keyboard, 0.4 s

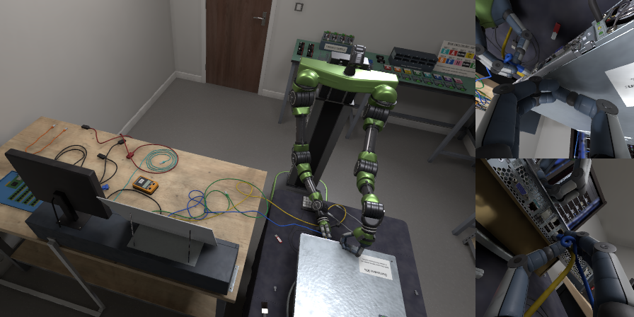R 553 1215 678, -21 -43 -88, -38 -79 48, 3, tips 0 7 134, 12 22 148, -12 32 147. L 600 1166 613, -47 88 -8, 46 17 -87, 0, tips 0 5 128, 12 -3 127, -12 -4 130. Base. Camera 2107, 6 70 71, 100 -8 0

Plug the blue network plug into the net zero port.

R> a1 f1 s1 x3
